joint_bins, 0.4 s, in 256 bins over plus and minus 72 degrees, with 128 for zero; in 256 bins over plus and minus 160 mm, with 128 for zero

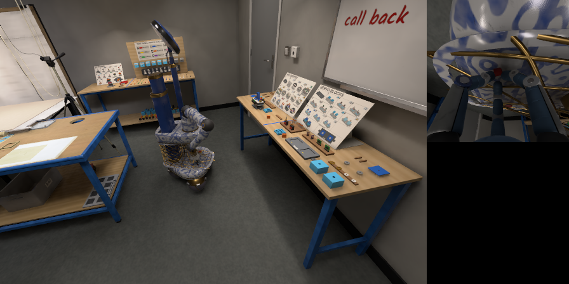R joints 41 86 -20 135 124 42 30, 114 -94 286, 1 32 -95, -86 48 15, 12, tips 0 -14 146, 13 8 146, -11 6 144. Torso joints 230. Base. Camera 665 -1417 1392, -23 82 -53, 97 21 -9

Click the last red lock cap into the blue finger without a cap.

128 127 128 129 128 128 128 0 128 128 128 128 128 128 128 128 128 128 128 128 128
